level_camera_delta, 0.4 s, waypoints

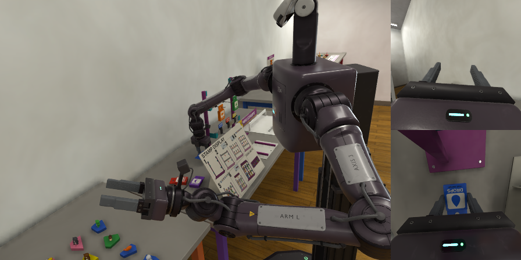R -35 749 1391, 9 99 11, 82 -1 -57, 52. L -222 318 461, -92 -37 -12, -20 17 97, 74. Base. Camera 800, -4 39 92, 99 11 0

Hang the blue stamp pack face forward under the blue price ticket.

R425424432450507525498 L500500500 B500500500
